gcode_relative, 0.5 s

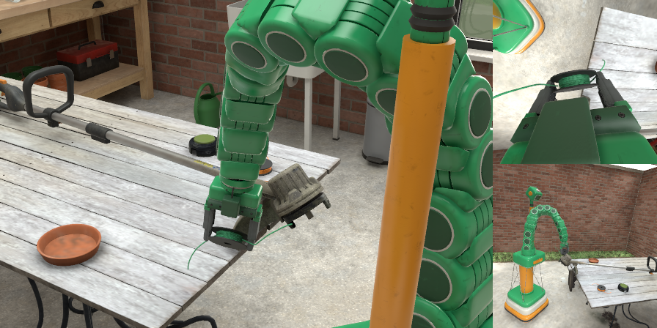R 406 261 904, 8 11 -99, 44 89 13, 78. Camera -593 475 1574, 87 -22 -44, -24 -97 0

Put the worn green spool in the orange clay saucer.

G91 G1 X66.0 Y124.7 Z-12.3 A-8.8 B-22.4 C22.0 S68.4
